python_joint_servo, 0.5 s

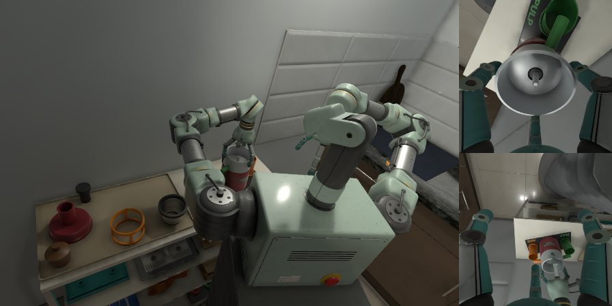R joints 111 40 -76 127 -105 127 137, 340 -162 1147, 0 0 -100, 0 100 0, 142, tips 0 -82 147, 71 41 147, -71 41 147. L joints 87 18 -80 86 -136 122 121, 537 58 986, 0 0 -100, -10 99 0, 115, tips 0 66 147, 57 -33 147, -56 -32 147. Torso joints 377. Base. Camera -342 305 1672, 78 -18 -60, -10 -98 17
right.servo_j([1.934, 0.705, -1.318, 2.215, -1.838, 2.216, 2.387])
right.gripper.move(0.142)
right.move_thumb(0.000, -0.082, 0.147)
right.move_index(0.071, 0.041, 0.147)
right.move_middle(-0.071, 0.041, 0.147)
left.servo_j([1.512, 0.311, -1.398, 1.493, -2.379, 2.128, 2.112])
left.gripper.move(0.115)
left.move_thumb(0.000, 0.066, 0.147)
left.move_index(0.057, -0.033, 0.147)
left.move_middle(-0.056, -0.032, 0.147)
torso.move(0.377)
base.move(0.000, 0.000, 0.000)

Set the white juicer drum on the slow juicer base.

right.servo_j([1.934, 0.705, -1.318, 2.214, -1.838, 2.216, 2.386])
left.servo_j([1.507, 0.312, -1.399, 1.493, -2.381, 2.123, 2.113])
left.gripper.move(0.124)
left.move_thumb(0.000, 0.071, 0.147)
left.move_index(0.062, -0.036, 0.147)
left.move_middle(-0.060, -0.034, 0.147)
